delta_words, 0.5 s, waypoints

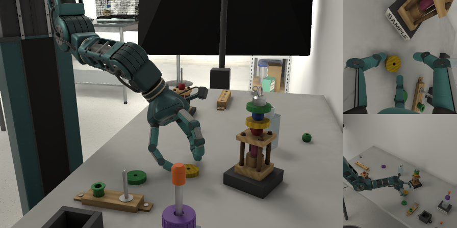R 32 332 674, 39 76 -53, -47 -33 -82, 71, tips 0 -44 152, 37 22 152, -38 22 152. Base. Camera 372, 0 33 94, 100 1 0

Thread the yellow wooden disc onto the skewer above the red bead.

R right 7 down 12 near 9 tipaway 0 close 1t500501500i499500500m501499500 B500500500
